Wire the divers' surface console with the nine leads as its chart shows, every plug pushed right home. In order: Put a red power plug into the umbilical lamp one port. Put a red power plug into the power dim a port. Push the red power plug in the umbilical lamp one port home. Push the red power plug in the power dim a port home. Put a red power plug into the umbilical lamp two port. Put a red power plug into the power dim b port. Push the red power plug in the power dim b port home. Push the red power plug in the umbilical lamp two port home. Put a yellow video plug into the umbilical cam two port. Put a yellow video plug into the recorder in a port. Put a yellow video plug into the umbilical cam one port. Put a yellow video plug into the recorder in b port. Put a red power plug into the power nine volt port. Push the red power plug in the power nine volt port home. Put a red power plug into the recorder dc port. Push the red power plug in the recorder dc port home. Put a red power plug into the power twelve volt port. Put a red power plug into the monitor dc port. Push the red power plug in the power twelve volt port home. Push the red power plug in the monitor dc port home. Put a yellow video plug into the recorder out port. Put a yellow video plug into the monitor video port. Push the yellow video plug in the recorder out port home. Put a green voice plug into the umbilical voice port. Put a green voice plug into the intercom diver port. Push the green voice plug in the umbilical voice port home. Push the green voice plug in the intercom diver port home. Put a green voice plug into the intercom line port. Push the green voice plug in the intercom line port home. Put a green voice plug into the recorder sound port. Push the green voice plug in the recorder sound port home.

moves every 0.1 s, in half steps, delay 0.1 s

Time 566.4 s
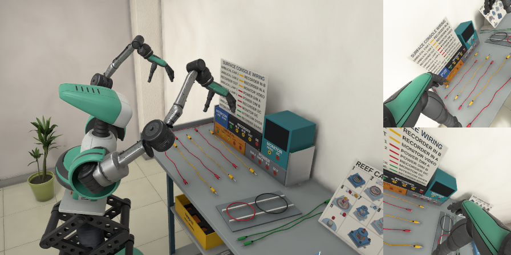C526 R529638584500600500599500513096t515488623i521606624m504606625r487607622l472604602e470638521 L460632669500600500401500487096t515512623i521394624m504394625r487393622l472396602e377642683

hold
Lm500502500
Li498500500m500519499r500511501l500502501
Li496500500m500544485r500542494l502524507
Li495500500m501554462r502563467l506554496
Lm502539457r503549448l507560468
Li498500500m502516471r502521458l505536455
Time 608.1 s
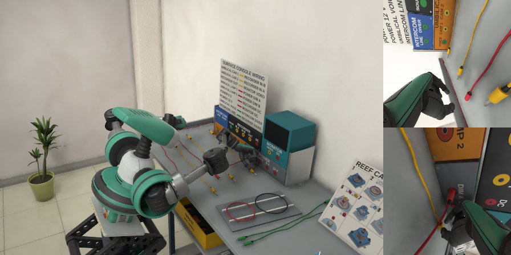C526 R577734616527568432593501537005t515532623i516562625m506544573r490540565l479539559e526688556 L477721703469568567411505454012t515473625i515433626m507457574r490460566l479461559e389693683

R499512498t500497501
Rt500496501
Rt501497501i500504501
Rt501502500i500501501
Rt501505500i500498501
hold
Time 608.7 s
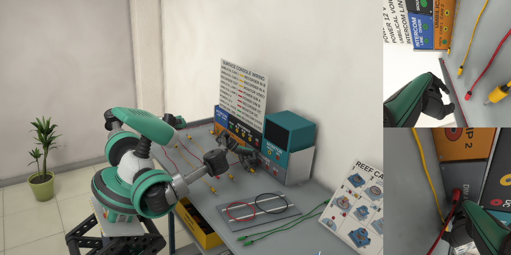C526 R577735616528568432593499538008t514530624i515562625m506544574r490540566l478539559e526688556 L477721703469568567412505454012t515473625i515433626m507457574r490460566l479461559e389693683

Rt501505500i501496500
Rt501502500i501495500
Rt501503499i501496499r500500499
Rt502509497i502490497m500500498r500500498l501500498
Rt502516495i503484494m500500497r500500497
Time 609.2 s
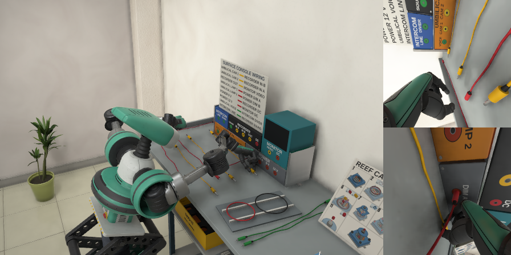C526 R577735616529568433592499538003t515534624i515560626m506544574r490540565l479539559e526688556 L477721703469568567412505454012t515473625i515433626m507457574r490460566l479461559e389693683

Rt502516494i503483493r500500497l501500497
Ri503482494m500500497r500500497
Rt502515495m500500497r500500497l500500498
Rm500500497r500500497l500500498
Ri503482493m500500497r500500497l500501498
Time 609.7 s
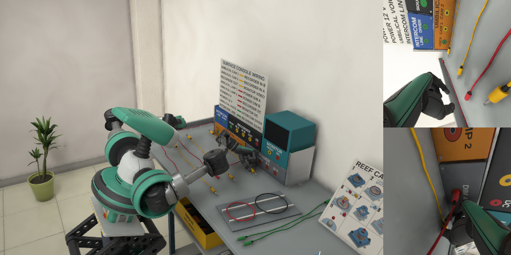C526 R577735616529568433592498538001t515536624i515560626m506544569r490540561l479539555e526688556 L477721703469568567412505454012t515473625i515433626m507457574r490460566l479461559e389693683

R499504496
R497496490t502516494i504481492m500500497r500501497l500501498
R495486483
R491482467501502502500t502517494m500500497l500501498e511474472
R485484454t501512496i500488495m500500497r499501499
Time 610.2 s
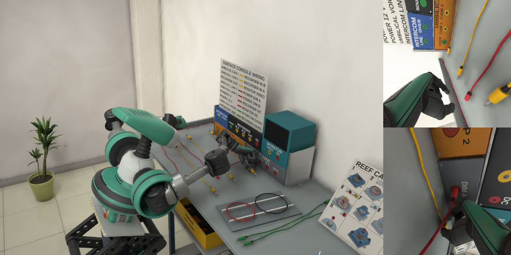C526 R576733612528568433593499538002t514535624i518559625m506544565r490541557l479541552e528685552 L477721703469568567411505454012t515473625i515433626m507457574r490460566l479461559e389693683

R482492445500504500500t502510497i499490496m500501498l500501499
R482498445t502512497i500488496r500501499
R484504451t503514496i502485495r500502499
R487508460499502502500t503516494i503484494
R492512471t502514495i502485495
